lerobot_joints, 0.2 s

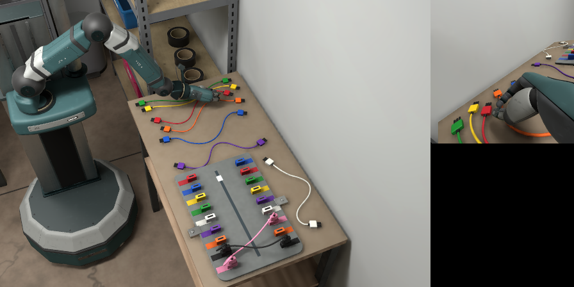R joints -77 48 104 -37 69, 175 676 44, -41 73 -54, 87 49 0, 0, tips 15 37 124, 16 57 126, 6 43 74. Torso joints 563. Base. Camera 1520 126 1434, -60 24 -76, 38 93 0
{"j1.pos": -77.2, "j2.pos": 48.5, "j3.pos": 104.3, "j4.pos": -37.1, "j5.pos": 68.7, "grip.pos": 0, "thumb_x.pos": 15.4, "thumb_y.pos": 37.4, "thumb_z.pos": 123.7, "index_x.pos": 16.1, "index_y.pos": 57.0, "index_z.pos": 125.9, "middle_x.pos": 6.1, "middle_y.pos": 43.1, "middle_z.pos": 74.3, "t1.pos": 563.0, "forward.pos": 0.0, "left.pos": 0.0, "turn_left.pos": 0.0}

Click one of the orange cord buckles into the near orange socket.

{"j1.pos": -77.2, "j2.pos": 48.6, "j3.pos": 104.1, "j4.pos": -36.9, "j5.pos": 68.6, "grip.pos": 0, "thumb_x.pos": 15.5, "thumb_y.pos": 36.4, "thumb_z.pos": 124.0, "index_x.pos": 16.1, "index_y.pos": 57.0, "index_z.pos": 126.0, "middle_x.pos": 6.0, "middle_y.pos": 43.1, "middle_z.pos": 74.6, "t1.pos": 563.0, "forward.pos": 0.2, "left.pos": 0.0, "turn_left.pos": 0.0}
